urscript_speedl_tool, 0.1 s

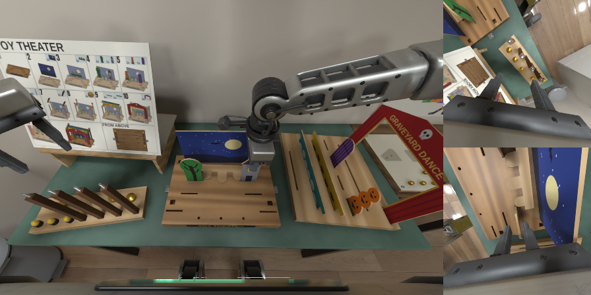R 87 388 249, 1 100 0, 1 0 100, 24. L -330 245 175, 0 100 0, -71 0 -71, 60. Base. Head 0 52. Camera 531, 0 79 61, 100 0 0

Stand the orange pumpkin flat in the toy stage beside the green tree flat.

speedl(in_tool([-0.010, 0.000, -0.100, 0.00, 0.00, 0.00]), a=5) # right
rq_move(199) # right
speedl(in_tool([0.000, 0.000, 0.000, 0.00, 0.00, 0.00]), a=5) # left
rq_move(117) # left
set_base([0.000, 0.000, 0.00])
set_head([0.00, 0.00])
